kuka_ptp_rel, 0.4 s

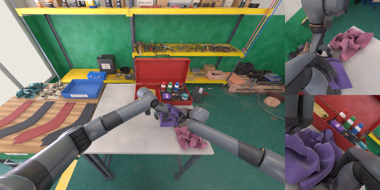R joints 19 60 -47 107 23 -51 58, 570 -271 837, 1 -1 -100, 100 0 1, 0, tips 17 37 123, 24 51 125, 6 51 124, -14 43 56. L joints 48 17 -52 85 63 -64 -25, 545 -117 894, 1 0 -100, -10 99 0, 26, tips 17 -26 123, 25 -68 124, 6 -68 125, -13 -40 66. Torso joints 701. Base. Head 0 42. Camera 133 0 1462, 74 0 -67, 0 -100 0

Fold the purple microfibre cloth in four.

L: PTP_REL {A1 -1.83, A2 -0.52, A3 -1.09, A4 1.01, A5 -5.39, A6 1.98, A7 6.66}
L: GRIP(16.8)
L: SET_thumb({thumb_x 0.1, thumb_y 1.2, thumb_z -0.1})
L: SET_index({index_x 0.2, index_y 0.8, index_z -0.4})
L: SET_middle({middle_x 0.0, middle_y 1.4, middle_z 0.1})
L: SET_ring({ring_x 0.1, ring_y 0.3, ring_z 1.0})
